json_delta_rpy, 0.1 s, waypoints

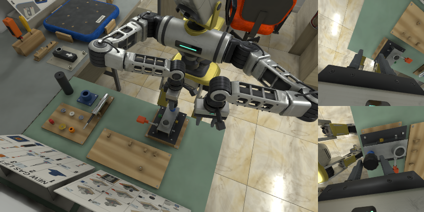R 257 15 911, 0 1 -100, 99 13 0, 49. L 343 182 991, 0 -1 -100, 33 -94 1, 46. Base. Camera 766 188 1665, -51 -25 -83, -45 89 1

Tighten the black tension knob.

{"right": {"position": {"x": -0.4, "y": 0.3, "z": -0.4}, "rotation": {"roll": 0.0, "pitch": 0.0, "yaw": -17.3}, "grip": 0.09}, "left": {"position": {"x": -0.8, "y": -0.6, "z": -0.4}, "rotation": {"roll": 0.6, "pitch": -0.2, "yaw": 0.2}}, "base": {"forward": 0.0, "left": 0.2, "turn_left": 0.0}}
